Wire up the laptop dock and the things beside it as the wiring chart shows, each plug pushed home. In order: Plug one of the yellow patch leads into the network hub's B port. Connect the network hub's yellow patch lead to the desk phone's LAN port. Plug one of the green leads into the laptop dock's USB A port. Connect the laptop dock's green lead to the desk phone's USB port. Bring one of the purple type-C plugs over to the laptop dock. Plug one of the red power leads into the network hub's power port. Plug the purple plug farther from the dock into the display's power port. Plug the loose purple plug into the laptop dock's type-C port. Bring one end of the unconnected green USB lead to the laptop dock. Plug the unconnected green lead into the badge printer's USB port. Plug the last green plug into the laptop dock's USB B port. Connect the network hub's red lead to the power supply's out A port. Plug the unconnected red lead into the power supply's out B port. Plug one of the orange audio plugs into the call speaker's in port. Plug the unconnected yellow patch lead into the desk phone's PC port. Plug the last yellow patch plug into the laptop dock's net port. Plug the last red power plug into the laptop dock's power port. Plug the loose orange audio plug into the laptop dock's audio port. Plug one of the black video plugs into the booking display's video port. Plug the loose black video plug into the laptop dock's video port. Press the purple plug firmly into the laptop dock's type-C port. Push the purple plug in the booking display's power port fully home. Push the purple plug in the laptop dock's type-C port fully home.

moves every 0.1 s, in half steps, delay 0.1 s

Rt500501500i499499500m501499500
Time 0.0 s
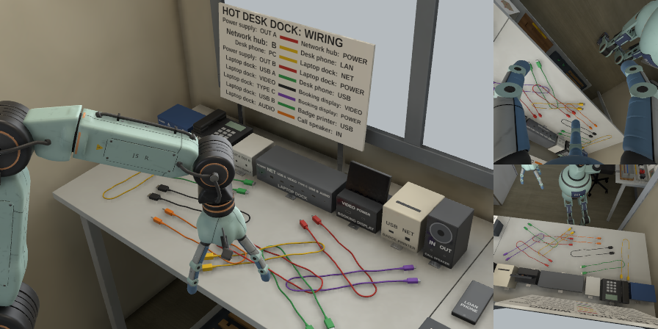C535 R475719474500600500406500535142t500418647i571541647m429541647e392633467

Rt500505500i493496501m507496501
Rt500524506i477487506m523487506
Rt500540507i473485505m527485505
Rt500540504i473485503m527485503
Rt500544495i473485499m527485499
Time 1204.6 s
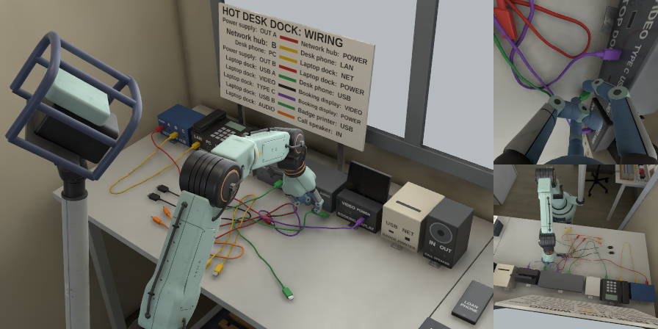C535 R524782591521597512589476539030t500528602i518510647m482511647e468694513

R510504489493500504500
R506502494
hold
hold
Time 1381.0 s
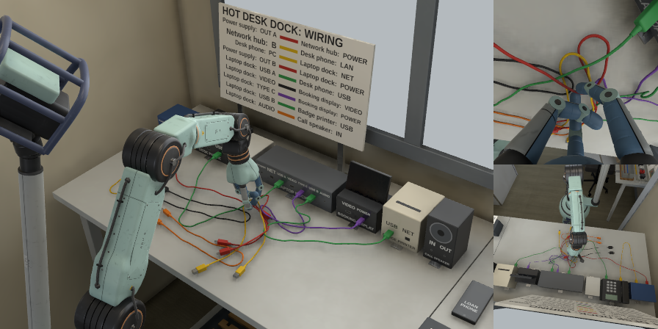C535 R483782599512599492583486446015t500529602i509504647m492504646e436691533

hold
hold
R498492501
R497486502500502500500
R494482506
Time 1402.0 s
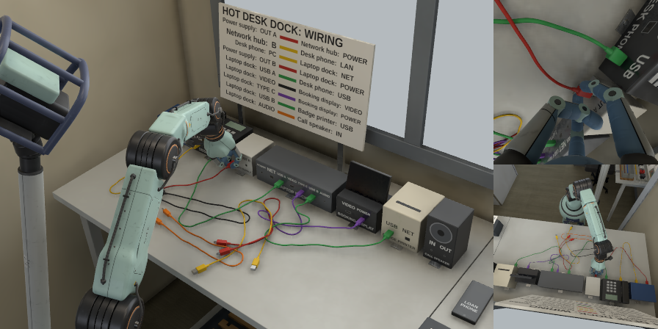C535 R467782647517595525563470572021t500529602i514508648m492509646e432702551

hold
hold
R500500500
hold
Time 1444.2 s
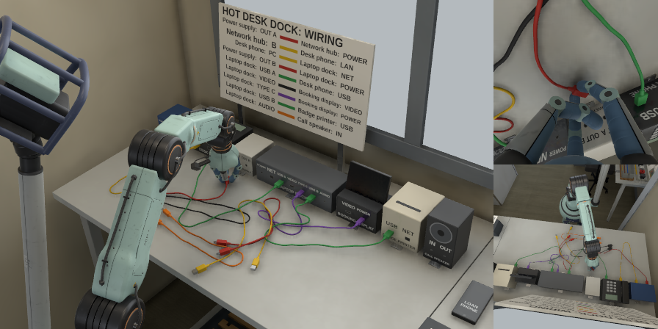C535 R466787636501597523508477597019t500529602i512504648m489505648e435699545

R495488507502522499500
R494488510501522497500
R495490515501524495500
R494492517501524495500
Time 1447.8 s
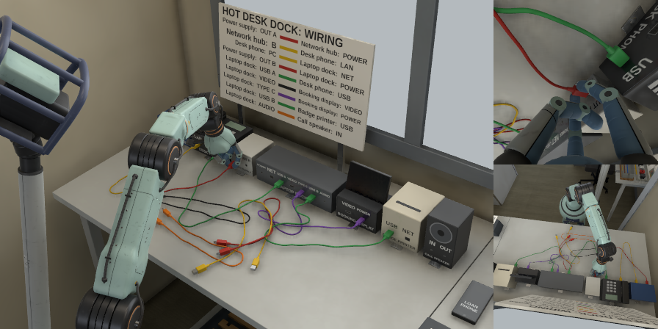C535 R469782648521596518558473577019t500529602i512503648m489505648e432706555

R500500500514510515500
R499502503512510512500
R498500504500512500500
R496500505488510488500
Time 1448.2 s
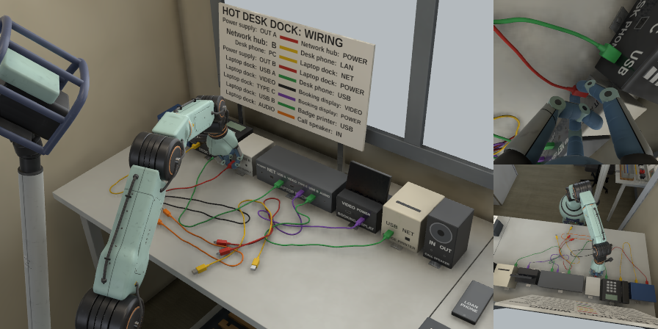C535 R468782649514596524567473569019t500529602i512503648m489505648e433704552

R494500506483506480500
R497500506482502478500
R497500506482500478500
R498500504486500480500
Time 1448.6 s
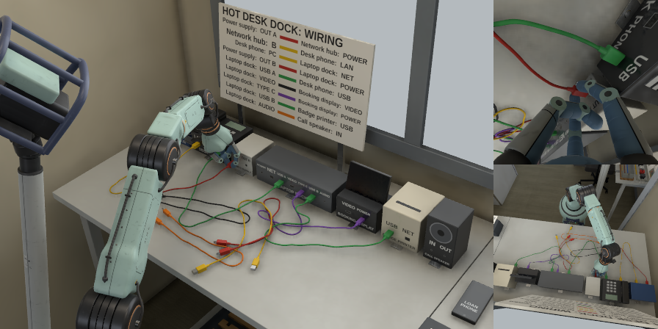C535 R468782649528595512565472570019t500528602i512503648m489504647e430709558

R498502501499502494500
R503500501511500510500
R506498499517500518500
R506498499518500519500
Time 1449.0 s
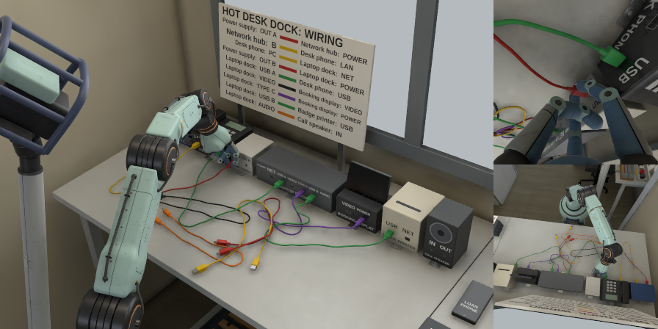C535 R468782649528595514566471569019t500529602i512503648m489504647e429709559

R505500497518498519500
R505502497515498517500
R501500502504500502500
R498500504490500487500
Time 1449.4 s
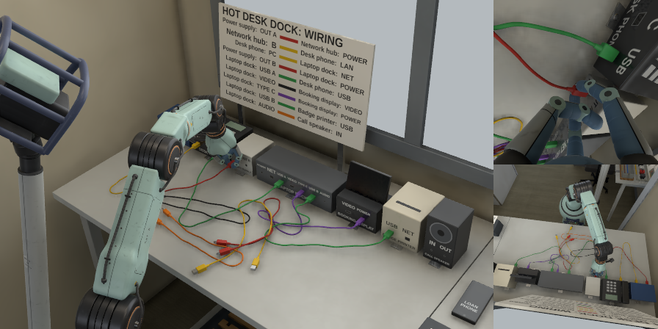C535 R468782649517596524569471566019t500528602i512502648m489504647e433704553

R496500505484500481500
R498502504483500480500
R499500505482500478500
R496500505483500480500
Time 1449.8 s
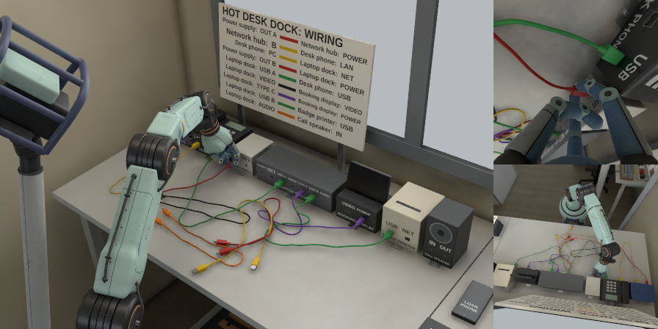C535 R468782649529595514565470569019t500529602i512502648m489504647e430708557

R499500503496500493500
R503500501508500509500
R505500497511500515500
R503500498512500512500
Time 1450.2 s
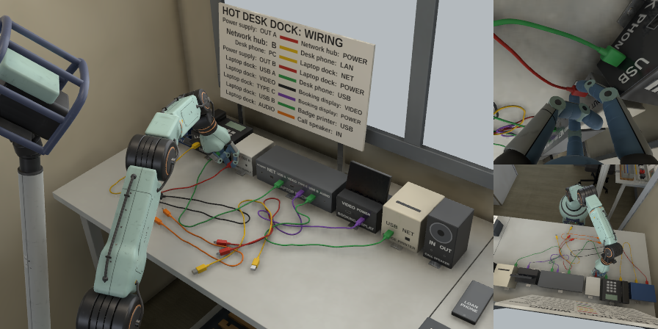C535 R468782650530594513565470570019t500529602i512502648m489503647e429709559

R503500501507500508500
hold
hold
hold
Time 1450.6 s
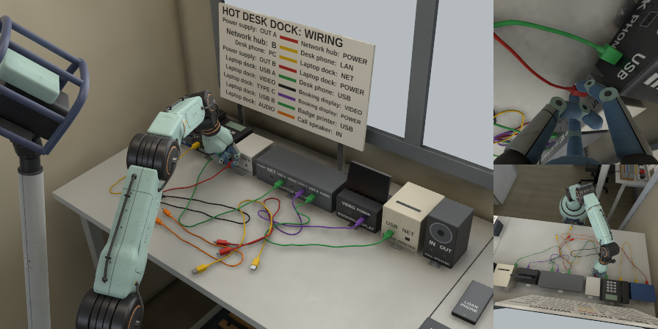C535 R468782649526595517567470568019t500528602i512502648m489503647e430707556

hold
R502500499506498506500
R503500498513498511500
R506500499514498513500
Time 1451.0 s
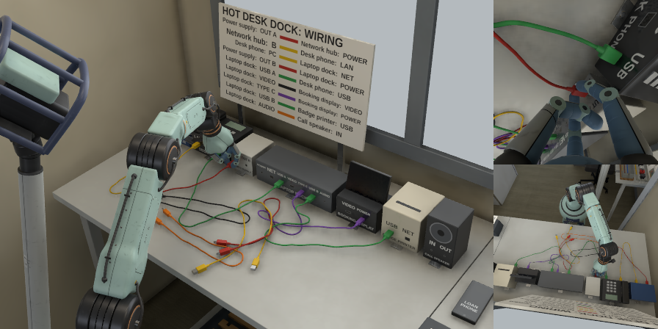C535 R468782649523595520567470568019t500529602i512502648m489503647e431707556

R504500500511498510500
R501500502502498499500
R499500503492498486500
R499502505486500480500
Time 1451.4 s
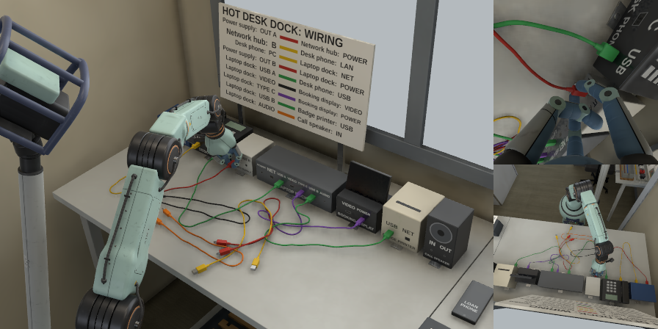C535 R468782649520595524567469567019t500528602i512502648m489504647e432704553

R497502506486500480500
R499502505486500480500
R499500505489500481500
R501500502499500494500
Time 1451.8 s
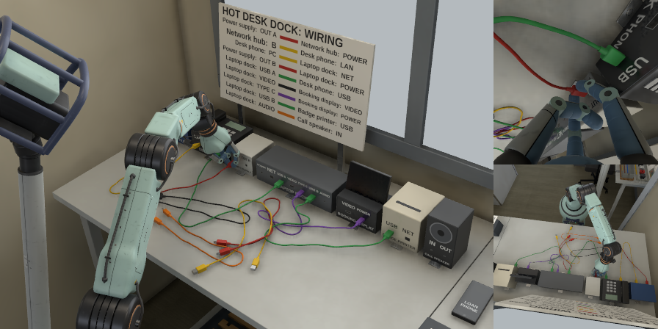C535 R468782650534593514562467571019t500529602i512502648m489503647e429707557

R503500501511500507500
R506500499516500516500
R506500499517500518500
R506500499517500518500
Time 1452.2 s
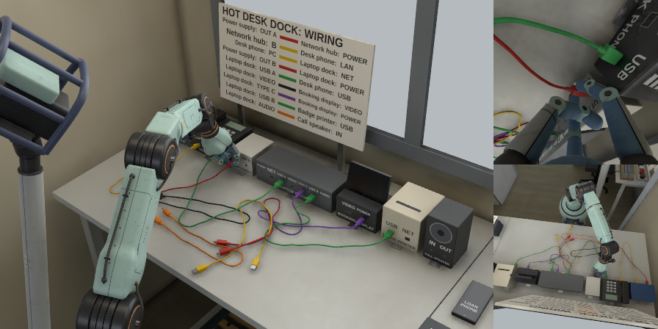C535 R468782650528594521565465568019t500529602i512502648m489503647e430705555

R504500500515498514500
R501500502504498500500
R500500504493500488500
R499500505487500482500
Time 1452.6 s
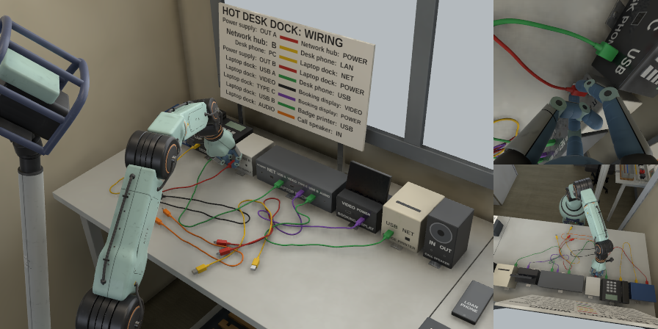C535 R468782649524593528566464566019t500528602i512501648m489503647e431702551

R499500505484500481500
R499500505483500480500
R499502505487500482500
R500500504497502495500
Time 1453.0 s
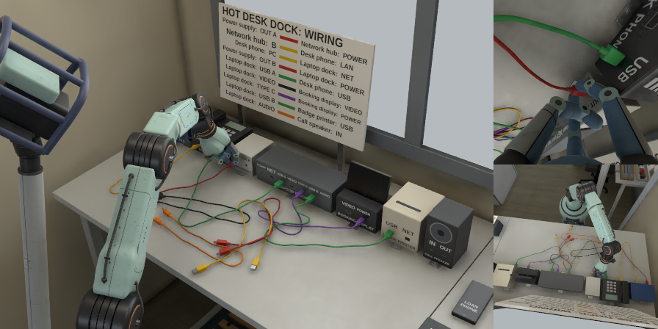C535 R468782650536592517561463570019t500529602i512501647m489503647e429706556

R503500501507500508500
R504500500512500512500
R504500500509500511500
R503500501506500506500
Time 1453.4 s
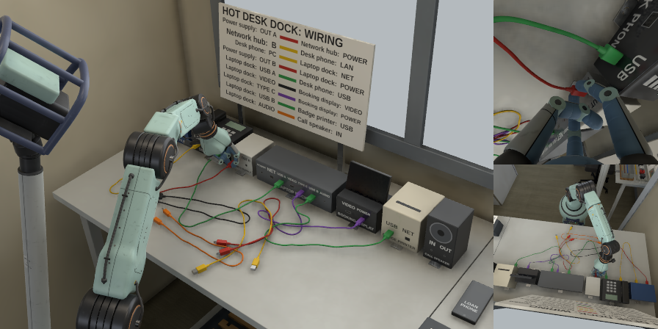C535 R468782650532593521563463568018t500528602i512501647m489503647e429705555

hold
hold
hold
hold
R504500502507498508500
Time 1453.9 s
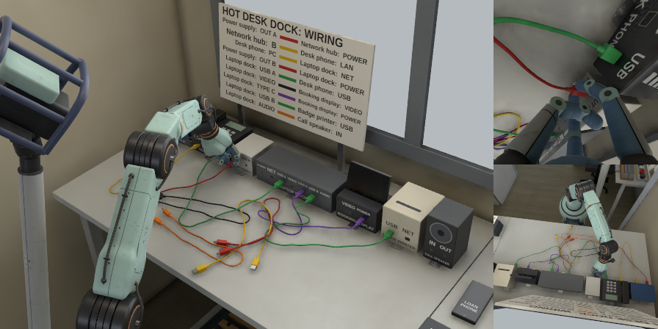C535 R468782650530593522564463567019t500529602i512501647m489503647e430704554

R505500501513498514500
R506498499514498515500
R504500500512498512500
R502500503500498500500
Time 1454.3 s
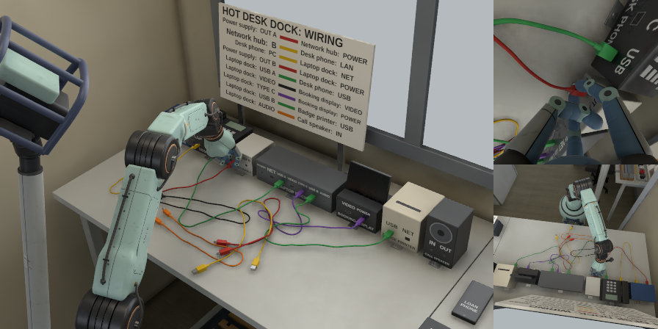C535 R469782650521593530566464565019t500529602i512501647m489502647e431702551

R500500504489498485500
R499502505483498480500
R499500505482500478500
R500502507482500478500
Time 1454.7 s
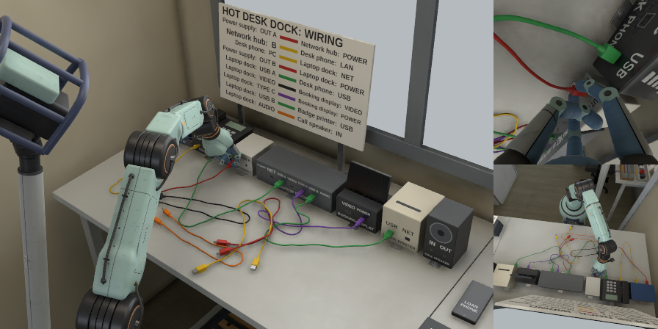C535 R469782650530593523562463569018t500529602i512501647m489502647e430703553

R500500507486500480500
R502500503499500494500
R505500501511500510500
R507500500516500519500
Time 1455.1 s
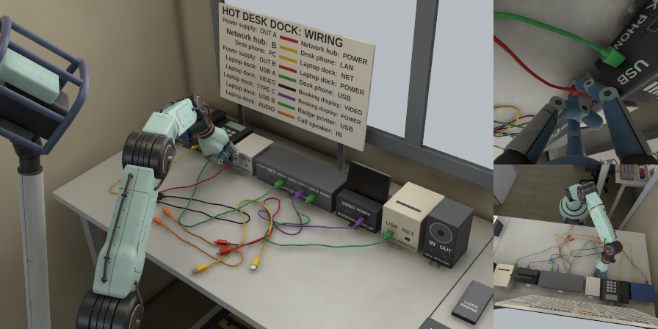C535 R468782650536591518559462571018t500529602i512501647m489502647e428706556

R505500501519500521500
R507502500519500521500
R507500500516500519500
R504500502504498502500
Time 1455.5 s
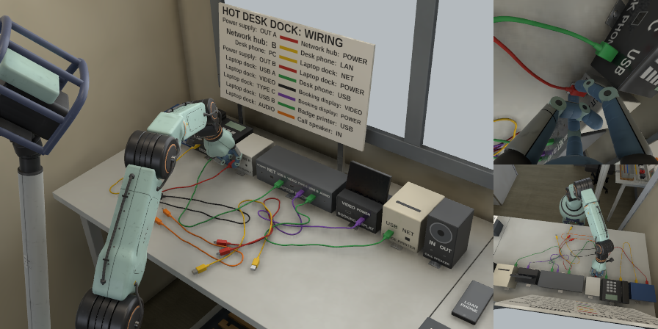C535 R469782650522593530566463566018t500528602i512500647m489502647e431702551

R500500504490498487500
R497500506483500480500
R500500507482500478500
R499500505482500478500
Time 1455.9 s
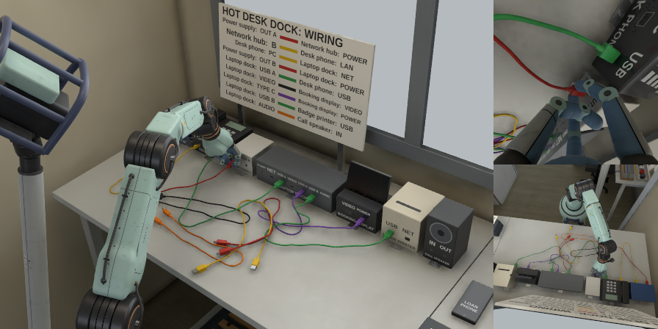C535 R469782650530592524562462569018t500529602i512500647m489502647e430703553

R499500505486500480500
R500500504497500495500
R504500502508500509500
R506500499513500514500
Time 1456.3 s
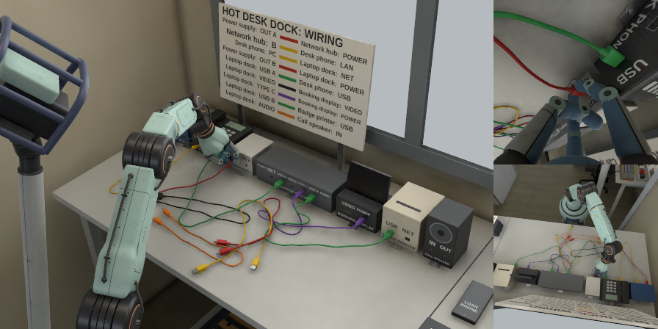C535 R469782650537591518559462571018t500529602i512500647m489502647e428706556

R504500500512500512500
hold
R502500503502500503500
R502500503
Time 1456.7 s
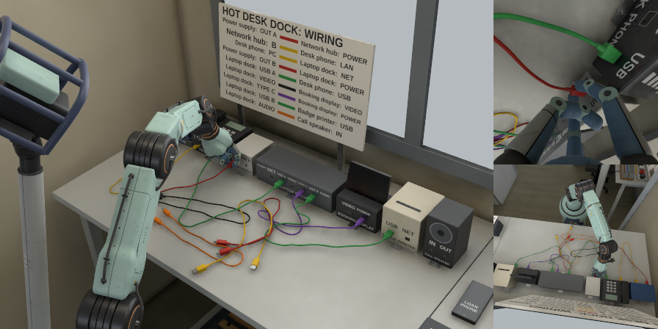C535 R469782650530592524562462569018t500529602i512500647m489502647e430704553

hold
hold
R504500502506500506500
R505500501513498514500
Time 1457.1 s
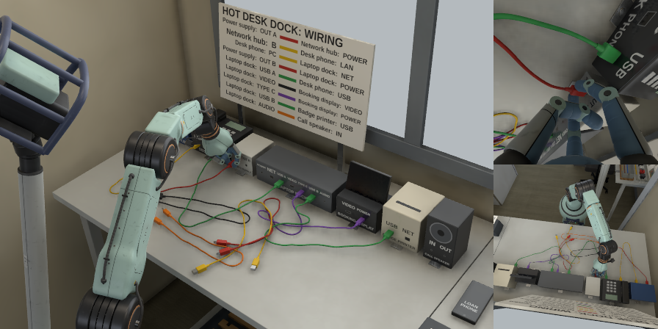C535 R469782650529592525563462568018t500529602i512500647m489502647e430704553

R506500499516498516500
R504502500514498515500
R502500503500498500500
R499500505486500485500
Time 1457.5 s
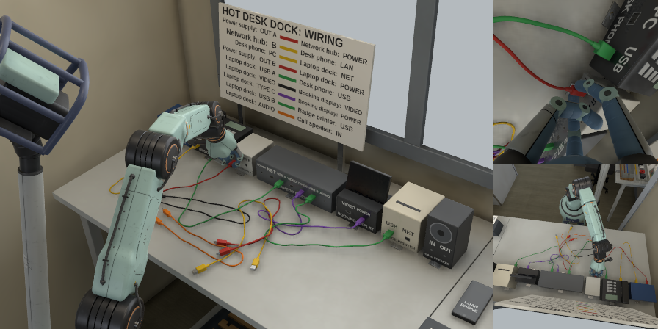C535 R469782650520592533566463565018t500528602i512500647m489502647e432701549

R497502506482500478500
R498500508481500476500
R500500507481500476500
R499502505482500478500
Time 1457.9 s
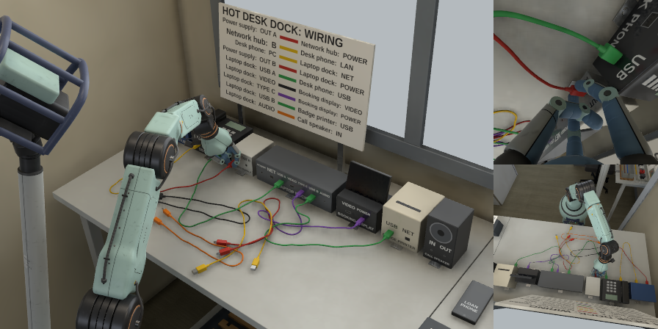C535 R469782650534592521560462571018t500529602i512500647m489501646e429705554

R500502504496500493500
R504500502512500512500
R508498498519500521500
R506500499520500523500
